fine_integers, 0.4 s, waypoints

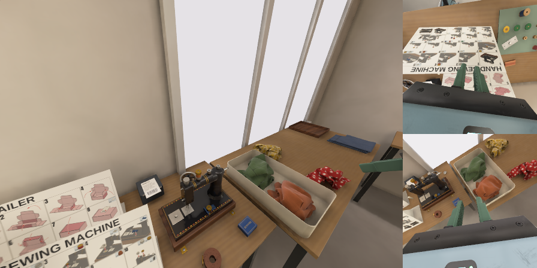R 376 -409 1249, 66 17 -73, 24 -97 -1, 30. L 209 413 1139, 1 0 -100, -26 96 0, 18. Base. Camera 116 2 1464, 89 2 -45, 2 -100 0
37596,-40872,124905,-28127,-3424,-11053,2960,20866,41306,113908,-4161,31065,47,1832,0,0,0

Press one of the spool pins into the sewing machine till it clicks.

37658,-40929,124920,-28101,-3430,-11115,2960,13710,50183,110908,-10258,29669,100,1832,8,-43,-5
